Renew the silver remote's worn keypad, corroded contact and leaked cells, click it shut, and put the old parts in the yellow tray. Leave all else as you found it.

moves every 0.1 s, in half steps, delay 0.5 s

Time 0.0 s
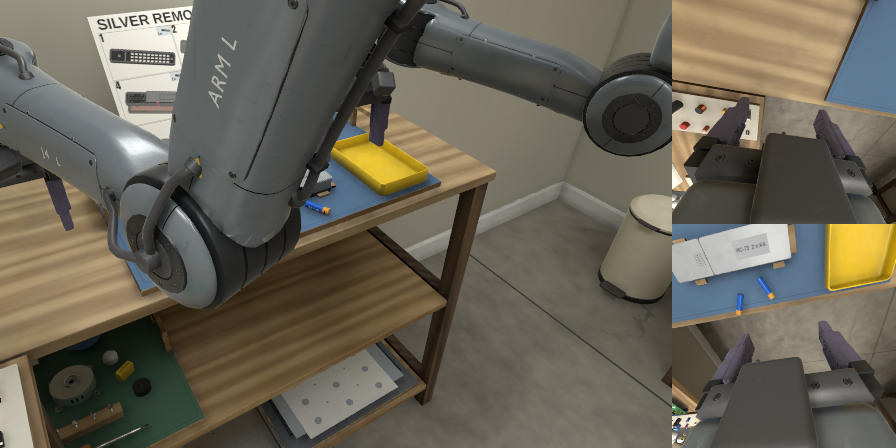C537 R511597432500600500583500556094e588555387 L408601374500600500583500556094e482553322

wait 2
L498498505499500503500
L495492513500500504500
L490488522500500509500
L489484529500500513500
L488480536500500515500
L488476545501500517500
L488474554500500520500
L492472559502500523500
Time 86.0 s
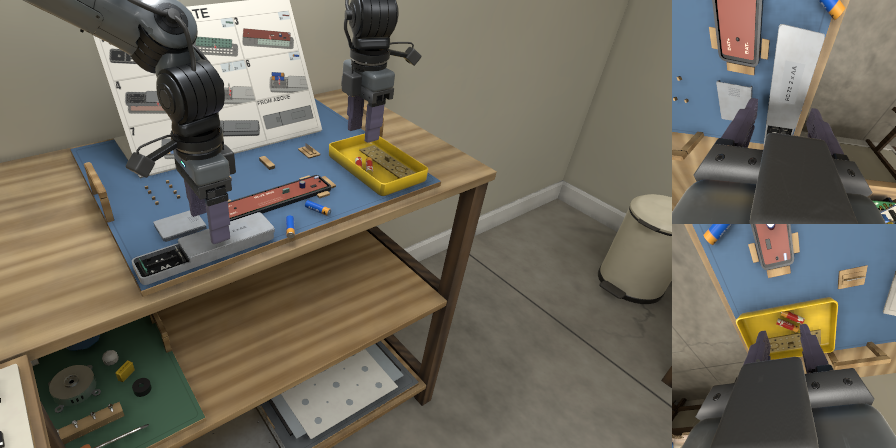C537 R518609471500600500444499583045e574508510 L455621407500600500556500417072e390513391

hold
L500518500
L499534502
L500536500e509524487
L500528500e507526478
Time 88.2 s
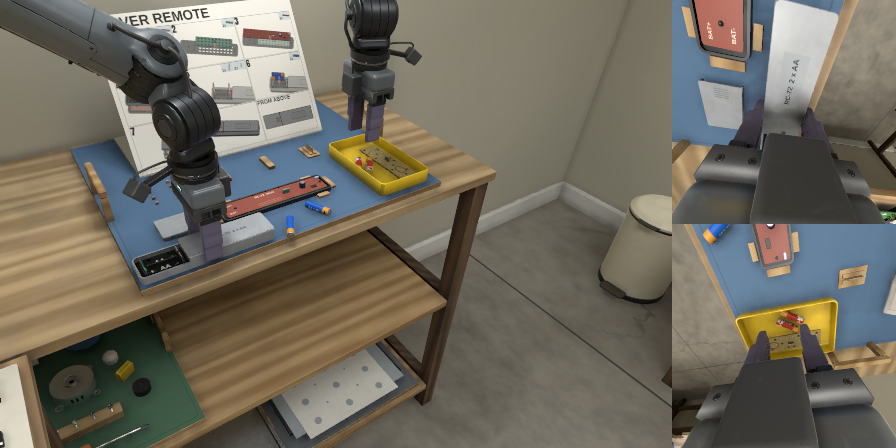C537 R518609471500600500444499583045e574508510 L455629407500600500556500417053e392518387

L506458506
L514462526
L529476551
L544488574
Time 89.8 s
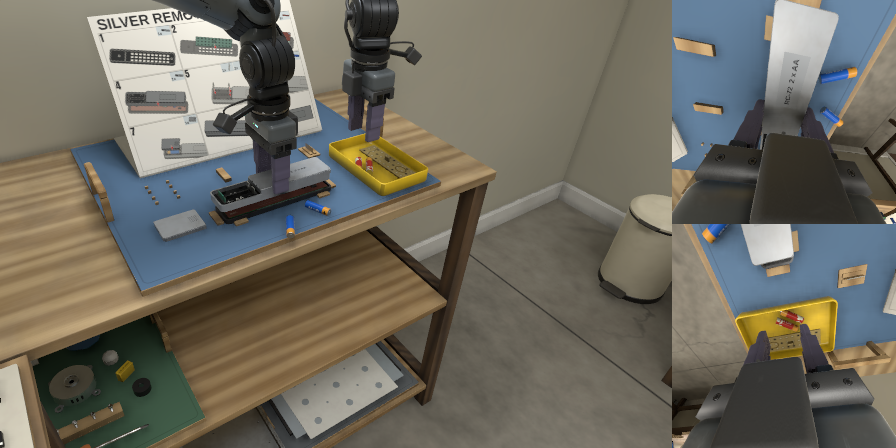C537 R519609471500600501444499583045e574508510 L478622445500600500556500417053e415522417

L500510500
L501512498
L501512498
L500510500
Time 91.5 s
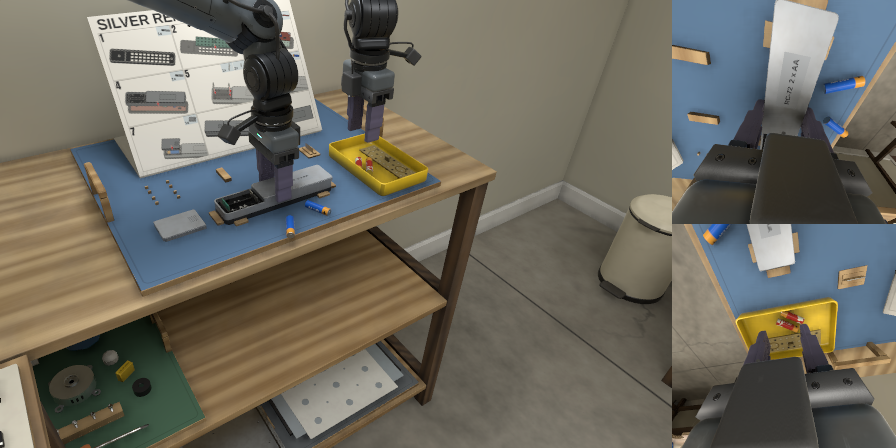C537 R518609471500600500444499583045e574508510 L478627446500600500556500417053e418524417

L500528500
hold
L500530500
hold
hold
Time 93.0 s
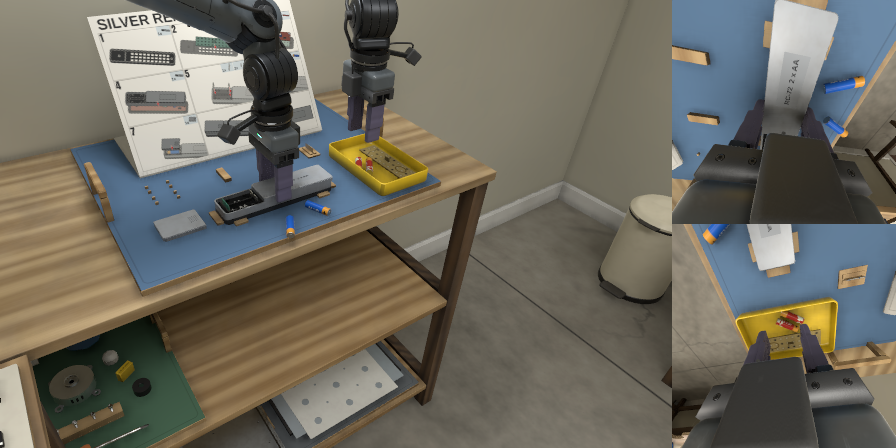C537 R518609471500600500444499583045e574508510 L478627446500600500556500417053e418525417

hold
hold
L501502498
L501504498
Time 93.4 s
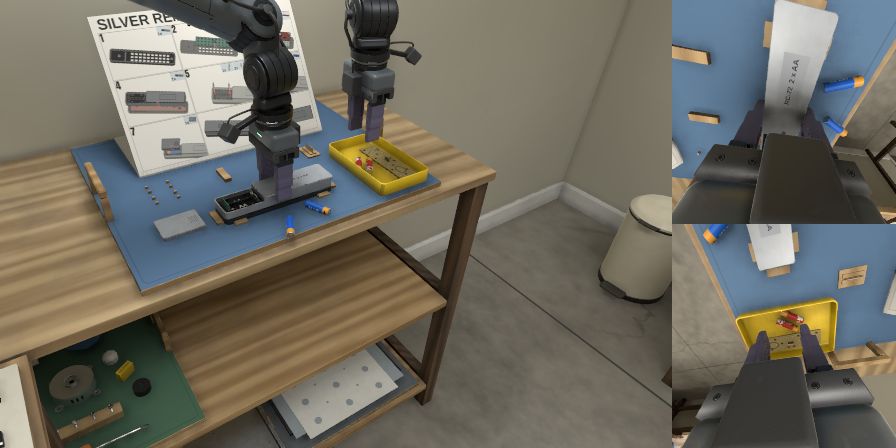C537 R518609471500600500444499583045e574508510 L478626445500600500556500417053e417524417

L500506500
L500508500
L500510500
L500514500
L500518500
L500520500
hold
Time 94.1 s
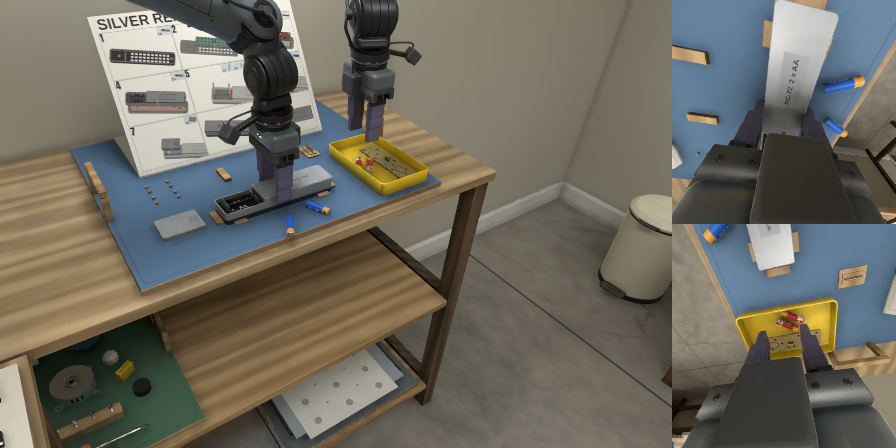C537 R518609471500600500444499583045e574508510 L478627445500600500556500417053e418525417

L500520500
hold
hold
L500514500e502500504
L500508500
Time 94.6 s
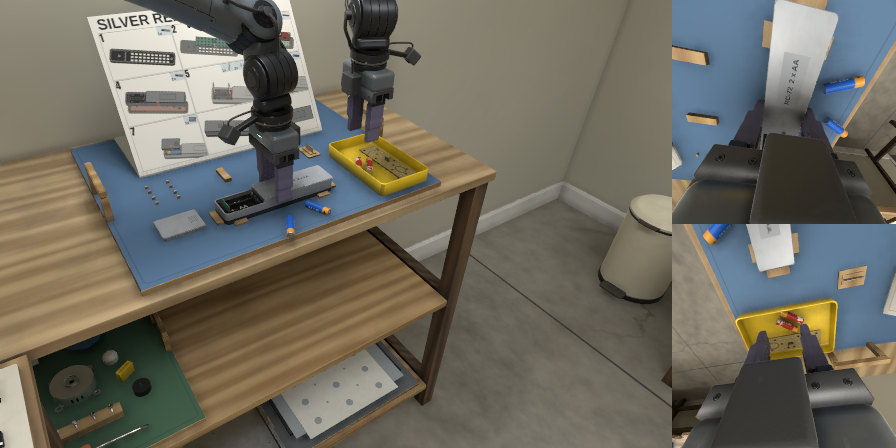C537 R518609471500600500444499583045e574508510 L478627445500600500556499417053e418525417

L500504500
L500500500
L500496500
L500494500
hold
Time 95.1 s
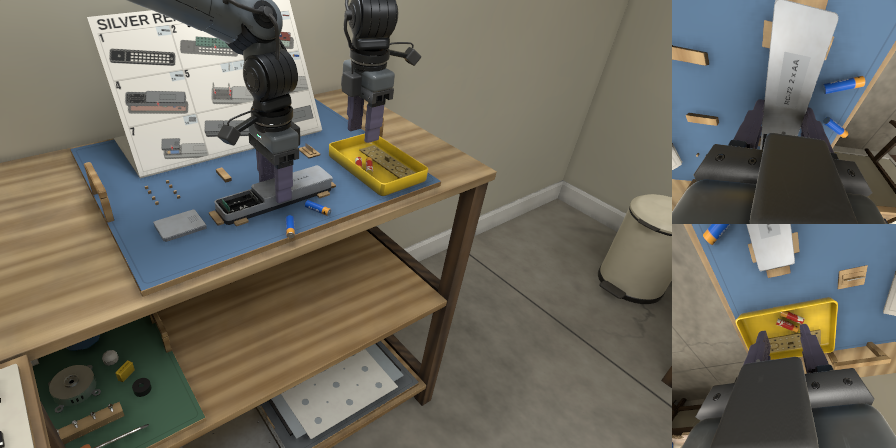C537 R518609471500600500444499583045e574508510 L478627445500600500556499417053e418524418

hold
hold
L500502500
L500504500500500500513
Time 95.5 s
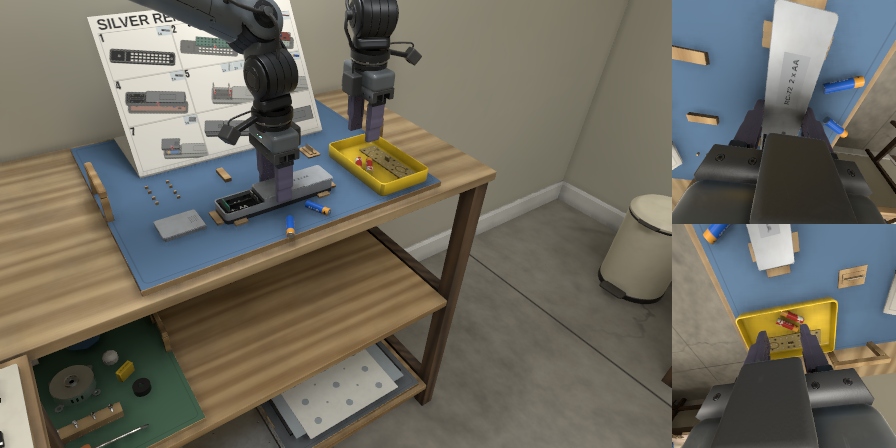C537 R518609471500600500444499583045e574508510 L478627445500600500556500417053e418524418

L500504500
hold
hold
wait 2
L500498500
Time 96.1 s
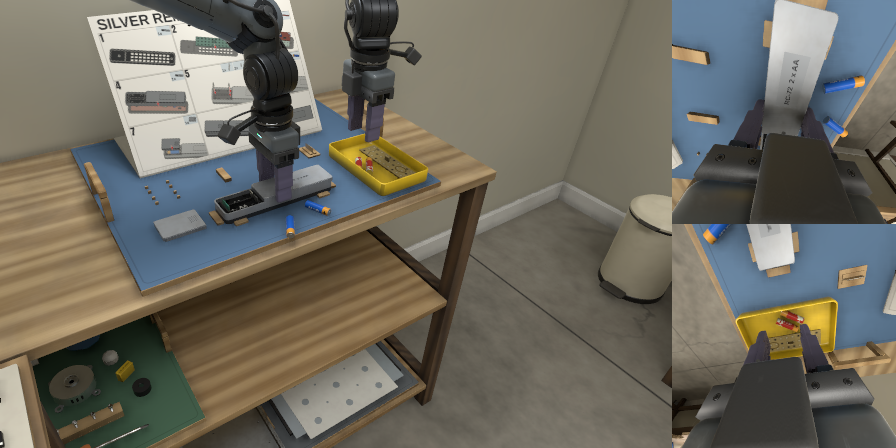C537 R518609471500600500444499583045e574508510 L478627445500600500556500417053e418524418

L500480500
R497500498 L498460499
R481502489 L486448493500500500497
R462504477 L472448484500500500492
R441508462 L448464467
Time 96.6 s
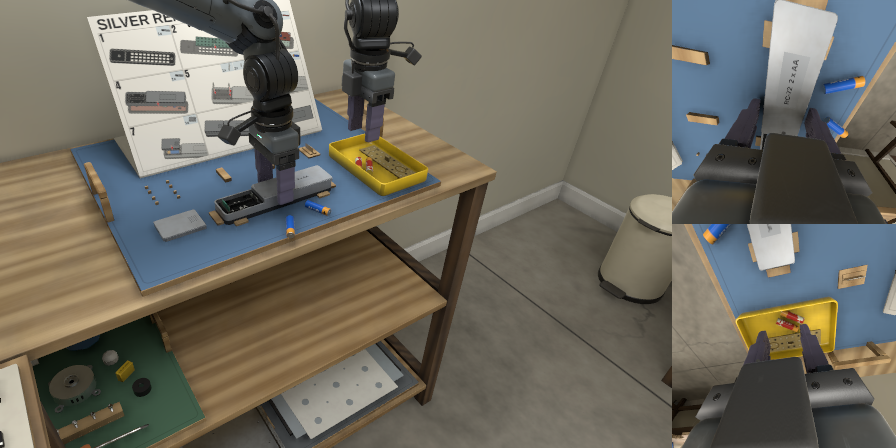C537 R518609471500600500444499583045e574508510 L478627445500600500556500417066e418524418

R428508453 L431480456500500500486e437474455
R420508446 L422490447e434472444
R420508446 L421494449500500500493
R418510447e403522465 L422494447
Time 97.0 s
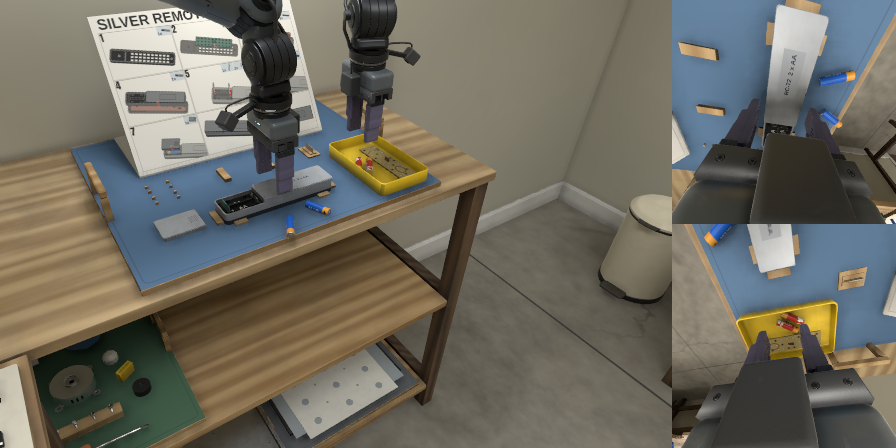C537 R516610469500600500444499583045e569510510 L477618444500600500556500417066e412520417

R416510446e406520461 L421492449500500500494
R418508447e408514457 L421492449
R420508446e404496457 L422494447498500499495
R419508448e407492452 L424494451
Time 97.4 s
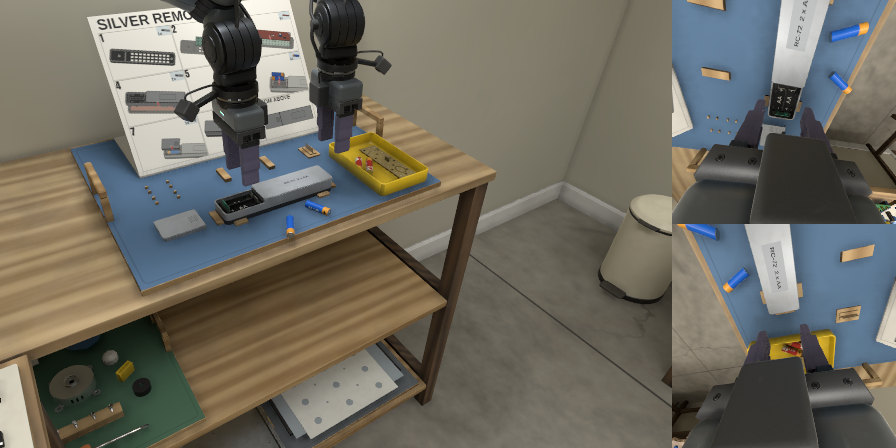C537 R500611459500600500444499583045e548517505 L461613434500600500556500417046e397514404

R418510450500500500497e422502445 L433494457
R427516451e435510439 L449496465
R434520455 L465498476
R452522468500500500495 L482500490
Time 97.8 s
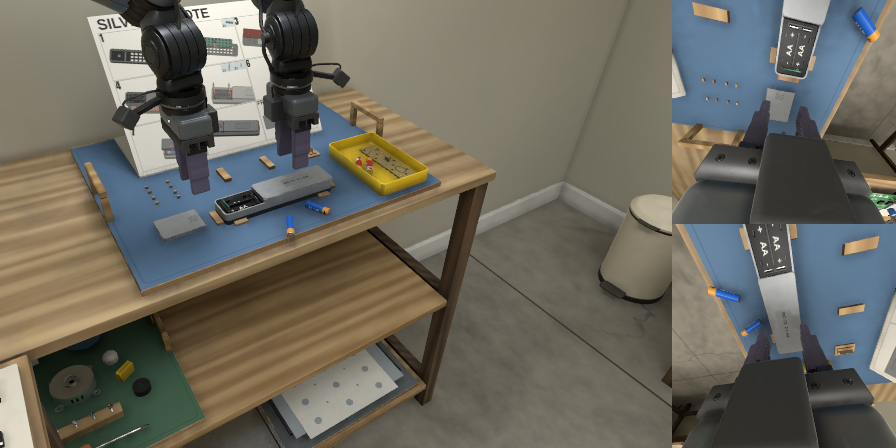C537 R482613447500600500444500583045e527519495 L444612423500600500556500417034e386507386

R469518479 L497500498499500502497
R486510493
R496504499
hold
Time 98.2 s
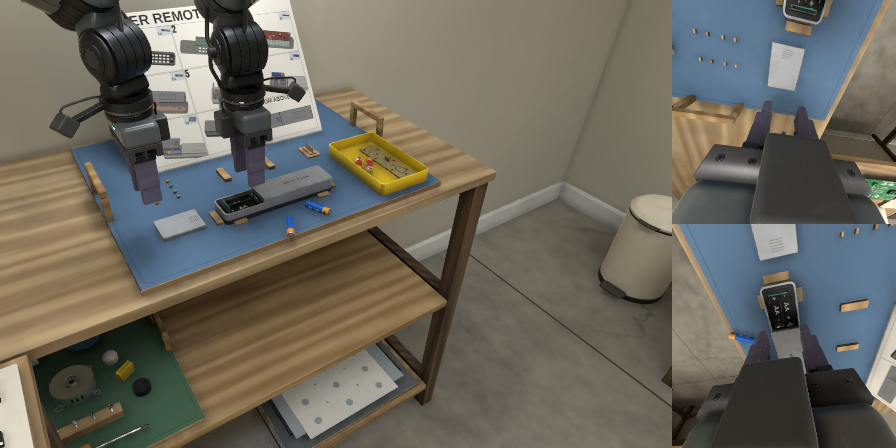C537 R464616436500600500444500583043e511520482 L430611414500600500556500417034e381501373

R500500500
hold
hold
R498514499
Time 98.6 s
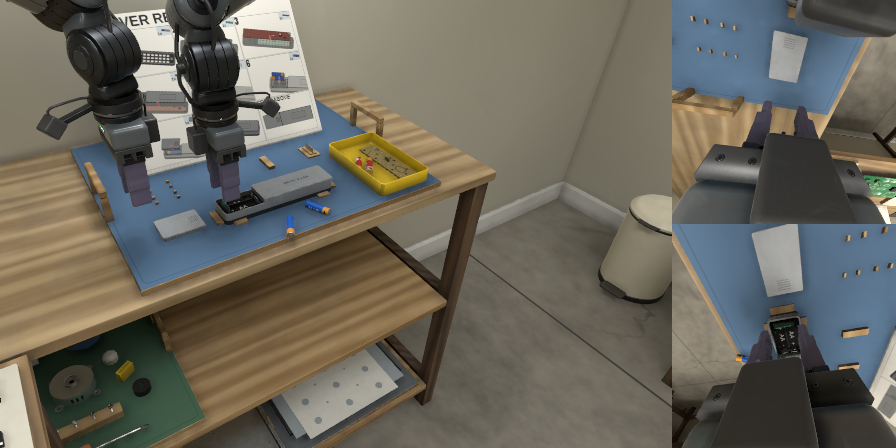C537 R458620432500600500444500583040e508522477 L429611413500600500556500417031e381501373

R498528499
R498530499
R500526500
R500514500
R500504500
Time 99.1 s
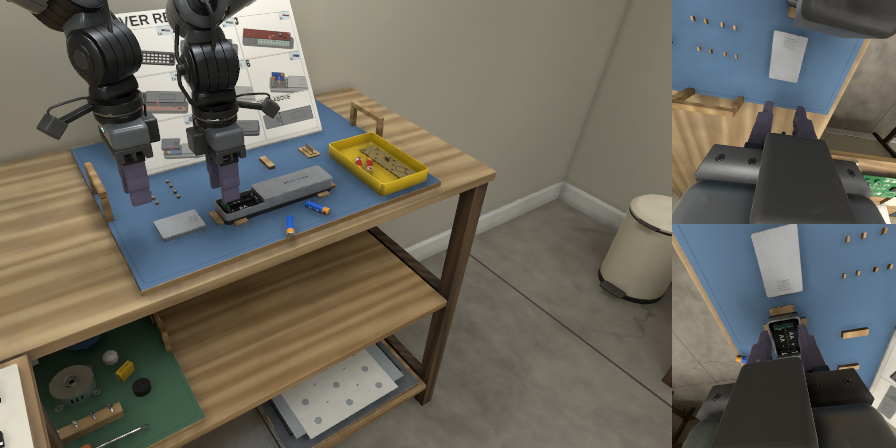C537 R458621432500600500444500583040e508522477 L429611414500600500556500417031e381501373

hold
R502500501500500500460
hold
R499500502
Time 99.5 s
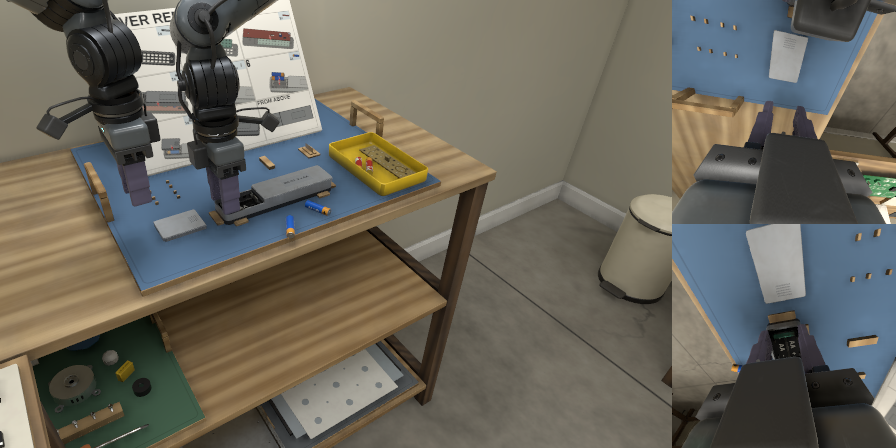C537 R458626432500600500444500583040e508524474 L429611413500600499556500417031e381501373

hold
hold
hold
hold
hold
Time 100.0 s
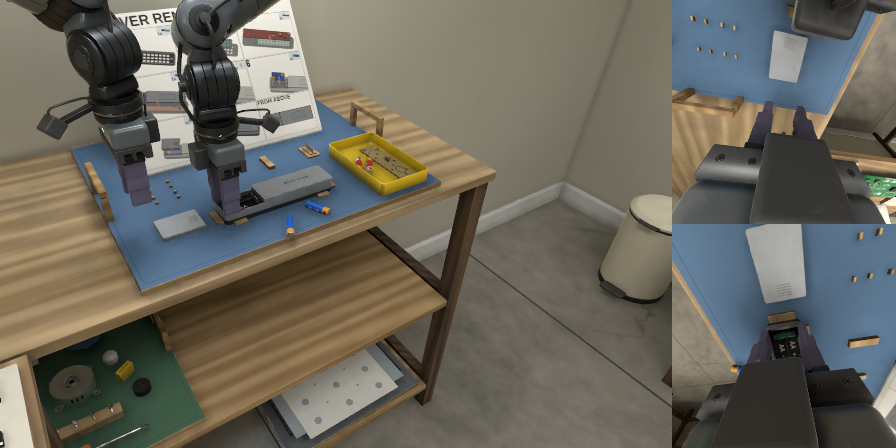C537 R458626432500600500444500583040e508524475 L429611414500600500556500417031e381501373

hold
hold
R500490500
R503478499
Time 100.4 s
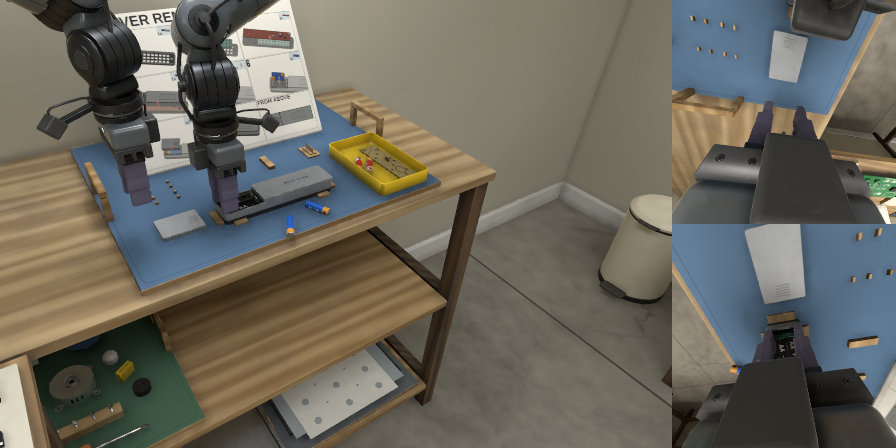C537 R458626432500600500444500583029e508524475 L429611414500600499556500417031e381501373

R509466504
R522464510
R550478522
R577494535e556494560 L500500500
R590502542e566494564
R590502542e572494558
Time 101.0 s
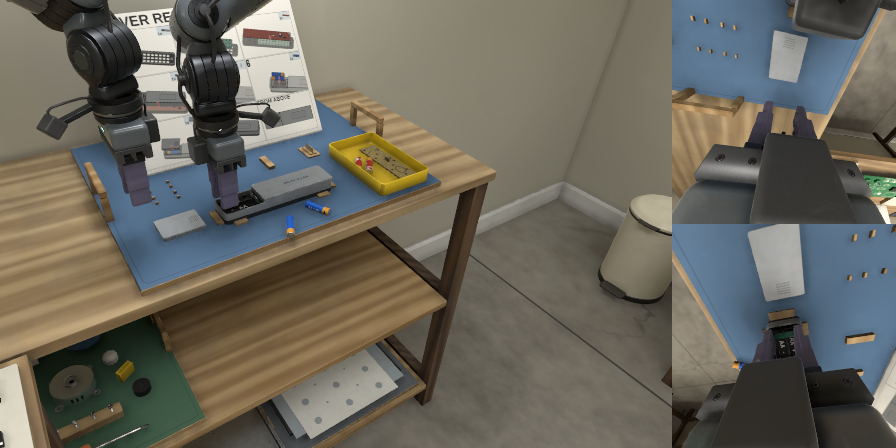C537 R459622432500600500444500583029e509523477 L429611413500600500556500417031e381501373

R590502542e577494554
R590502542e579490551
R592502543e582488546
R590502542e586484541
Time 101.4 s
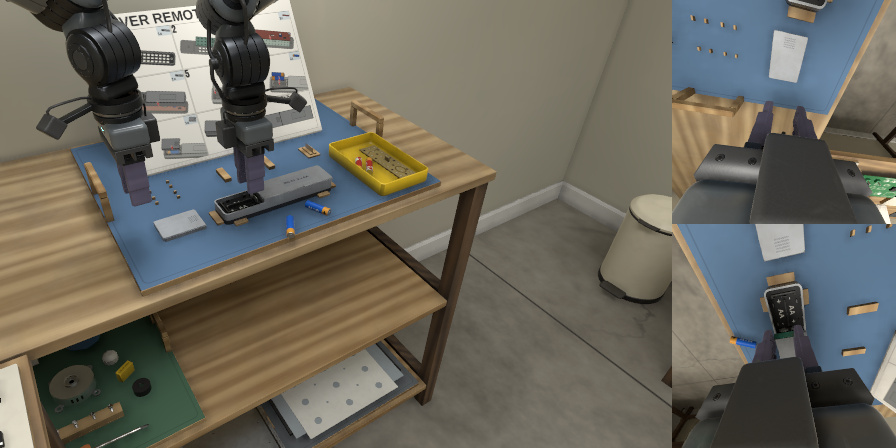C537 R474619439500600500444500583029e520521489 L429611414500600500556500417031e381501373

R590502542e588480538
R590502542e591478533
R590502542e596476526
R591502540e597472520
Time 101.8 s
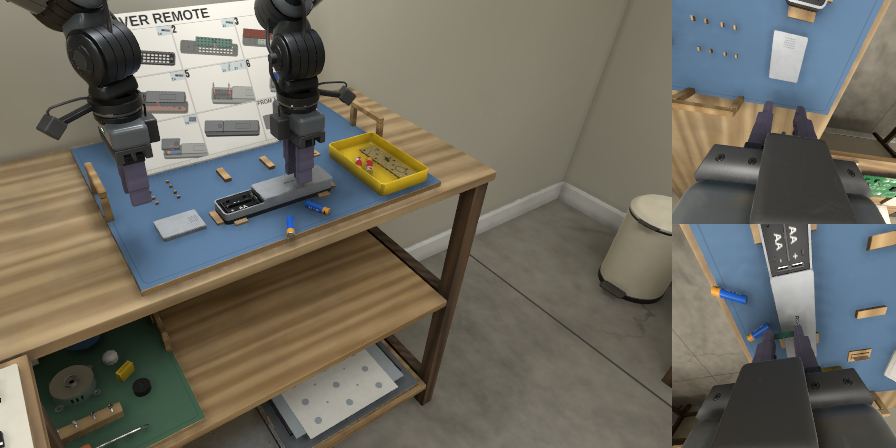C537 R494619448500600500444500583029e538519500 L429611413500600500556500417031e381501373

R588502541500498500500e599468514
R582504539e595470506
R559520528e564486498
R532536514e529504493
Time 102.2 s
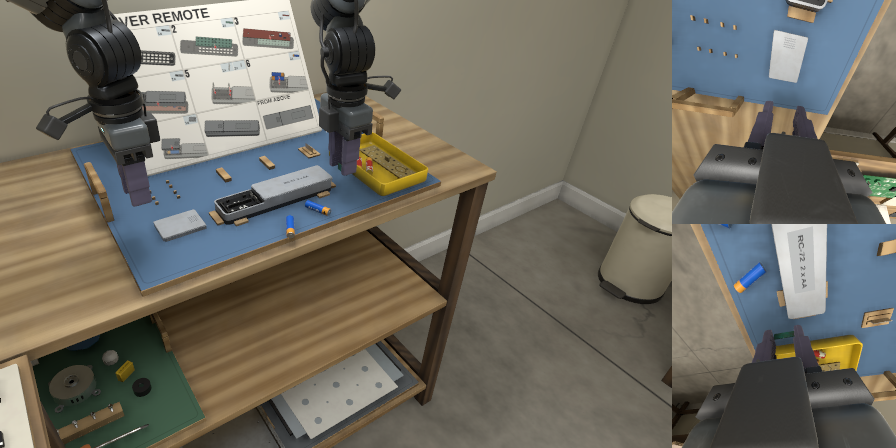C537 R514619458500600500444500583029e558515507 L429611413500600500556500417031e381501373

R509538504e504514493
R503534502
R500520500
hold
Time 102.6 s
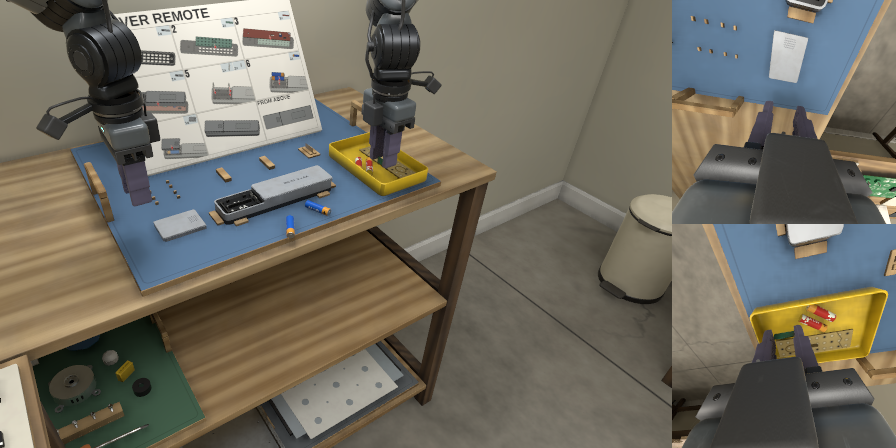C537 R531622465500600500443500582029e577509509 L429611414500600500556500417031e381501373

hold
hold
R500500500500500500510
hold
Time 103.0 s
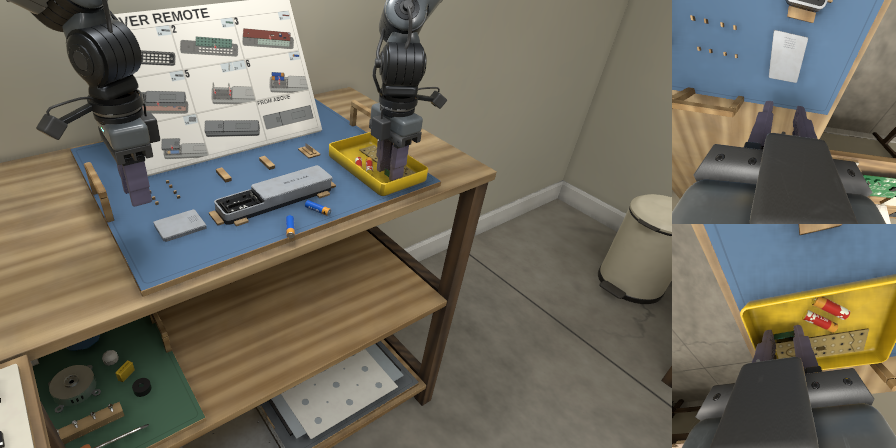C537 R533628466500600500443500582029e577512508 L429611413500600500556500417031e381501373

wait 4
R500496500
R500478500
R496462502
R478460514
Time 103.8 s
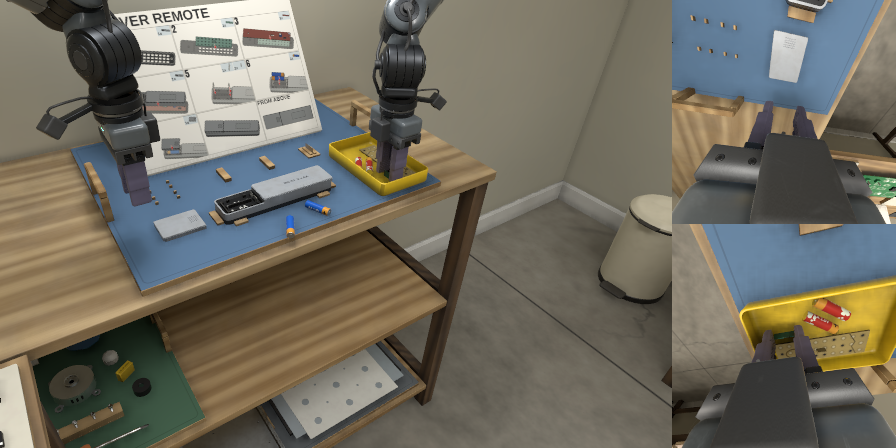C537 R533628466500600500443500582039e577512508 L429611414500600500556500417031e381501373

R458468527
R436482541e453486512
R426494549e440490510
R419500552500502500500e438496506
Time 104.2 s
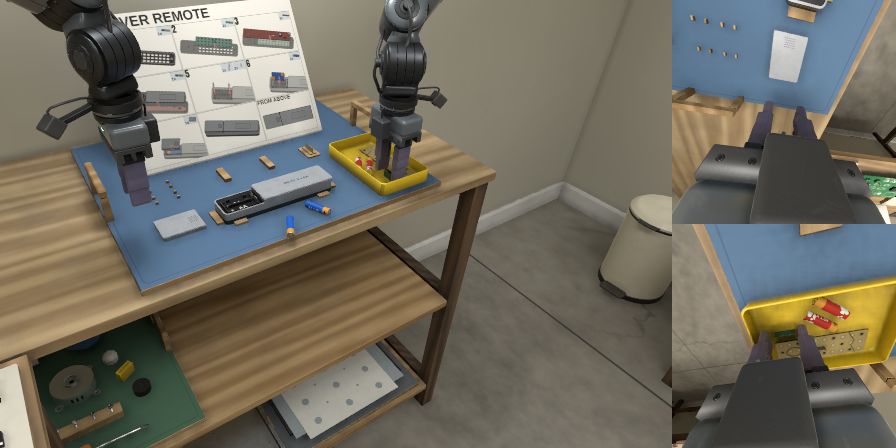C537 R532625466500600500443500582039e578510508 L429611413500600499556500417031e381501373

R419502552e440498503
R416500552
R419500552
R427502547
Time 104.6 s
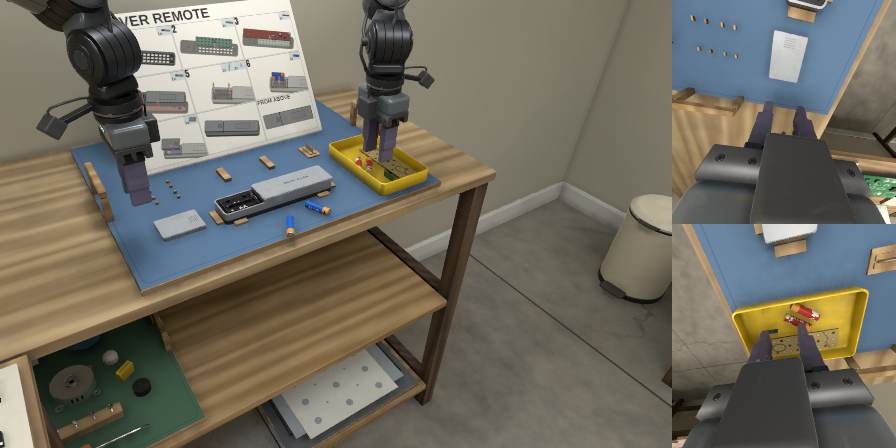C537 R522619473500600500443500582039e570507511 L429611413500600499556500417031e381501373

R436506541500500500503
R458514527
R481520511
R496516502
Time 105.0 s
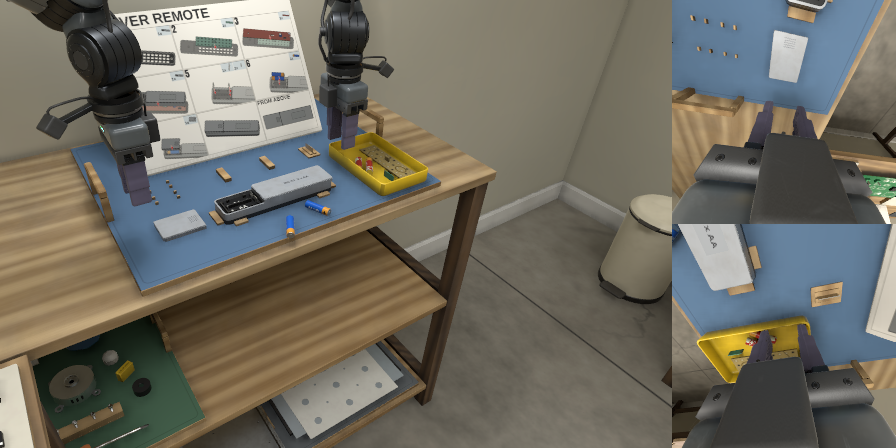C537 R504620485500600500444500583039e556507511 L429611414500600500556500417031e381501373

hold
hold
hold
hold
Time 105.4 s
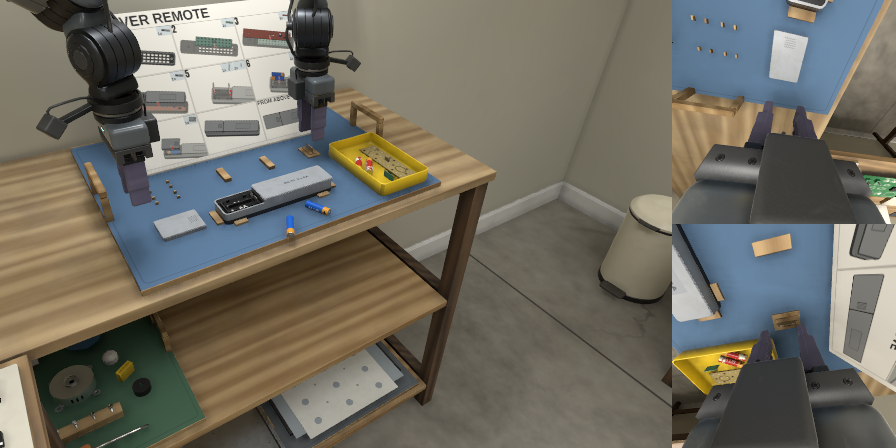C537 R492622492500600500444500583039e548508509 L429611414500600499556500417031e381501373

hold
R500512500
R500524500
R501526498e492510494
R499520502e491506496
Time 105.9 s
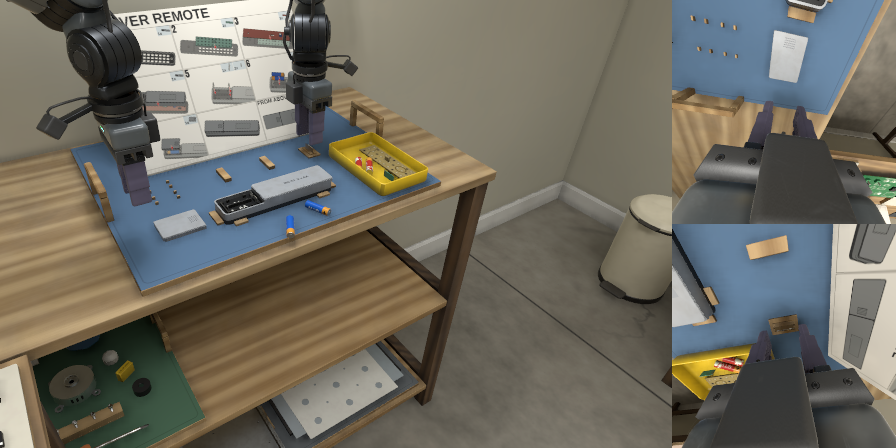C537 R492623492500600500444500583042e548509509 L429611414500600500556500417031e381501373

R499512502
hold
hold
R500500500500500500460
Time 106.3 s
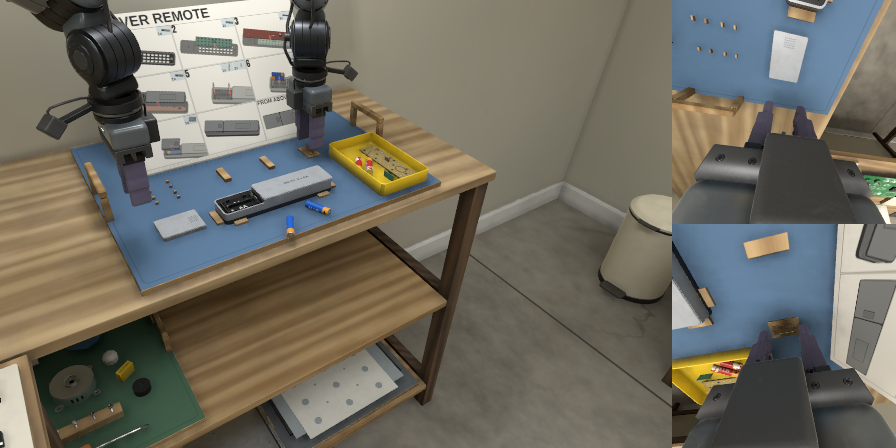C537 R492627492500600500444500583042e547511508 L429611413500600499556500417031e381501373

R500500500500500500460
R500500500500500500460
hold
hold
R500500500500500500471
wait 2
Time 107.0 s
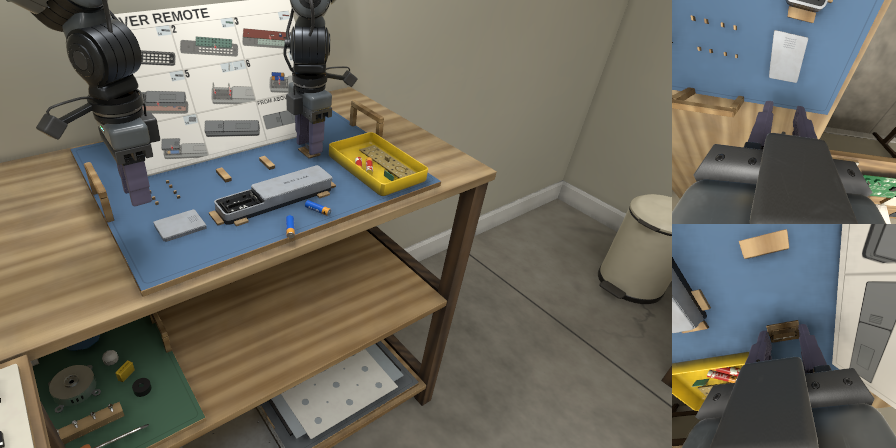C537 R492629492500600500444500583042e547511507 L429611414500600500556500417031e381501373

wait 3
R500488500
R498476499
R496460495
R491452484
R474468456498500499500
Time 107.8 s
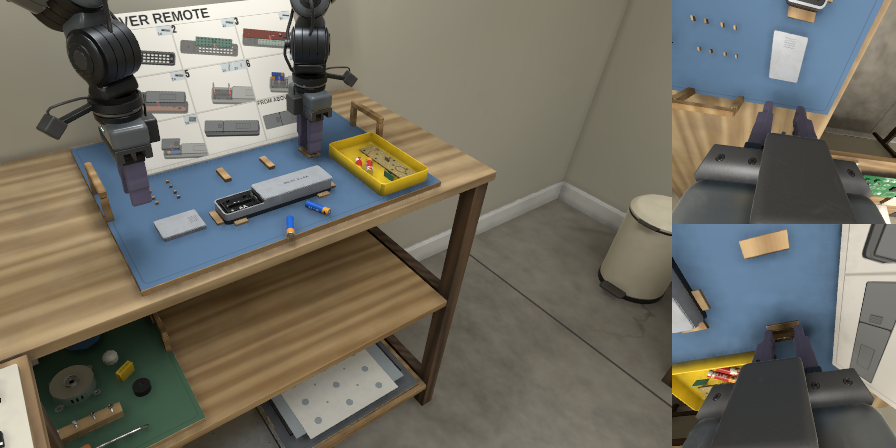C537 R492629492500600500444500583029e547511507 L429611414500600500556500417031e381501373

R458488426495500497500
R451498409495500497500e434518472
R450500410495500497500e430518467
R451502411495500497500e432522461
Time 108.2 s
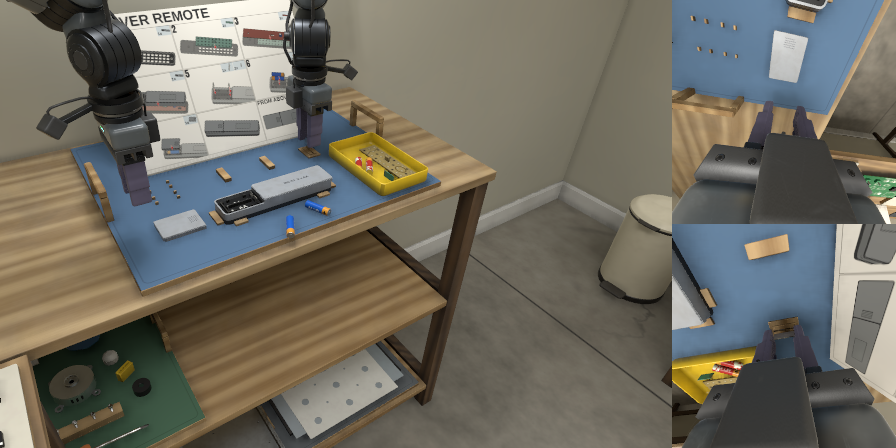C537 R491622491500600500444500583029e548508509 L429611414500600500556500417031e381501373

R451500409495500497500e434522458
R451500409
R450500410497500498500
R450500410495500497500
